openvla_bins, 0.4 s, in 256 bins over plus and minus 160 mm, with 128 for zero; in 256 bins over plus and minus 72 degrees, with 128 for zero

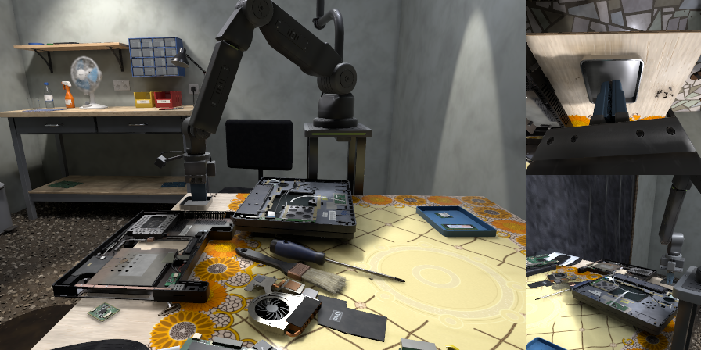R -173 56 914, 2 97 26, -8 -26 96, 3. Camera 1032, -2 -97 -25

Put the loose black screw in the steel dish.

128 135 130 128 128 128 11
